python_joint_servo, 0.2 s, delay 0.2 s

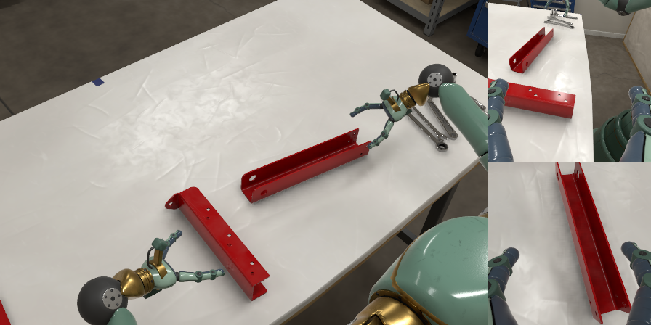R joints 29 57 -3 90 100 -84 25, 430 -294 151, 35 68 -65, 93 -35 14, 75, tips 0 -43 97, 0 43 97. L joints 23 47 10 107 -55 91 -141, 346 199 236, 4 -97 -25, -100 -5 3, 83, tips 0 50 96, 0 -49 97. Torso joints 345. Camera -102 535 1043, 50 -47 -73, -64 -76 5
right.servo_j([0.511, 0.996, -0.048, 1.571, 1.743, -1.462, 0.432])
right.gripper.move(0.075)
right.move_thumb(0.000, -0.043, 0.097)
right.move_index(0.000, 0.043, 0.097)
left.servo_j([0.397, 0.826, 0.180, 1.864, -0.963, 1.588, -2.460])
left.gripper.move(0.083)
left.move_thumb(0.000, 0.050, 0.096)
left.move_index(0.000, -0.049, 0.097)
torso.move(0.345)

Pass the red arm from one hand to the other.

right.servo_j([0.856, 0.747, -0.350, 1.099, 1.587, -1.574, 0.193])
right.gripper.move(0.056)
right.move_thumb(0.000, -0.042, 0.096)
right.move_index(0.000, 0.042, 0.097)
left.servo_j([0.395, 0.827, 0.183, 1.866, -0.962, 1.588, -2.459])
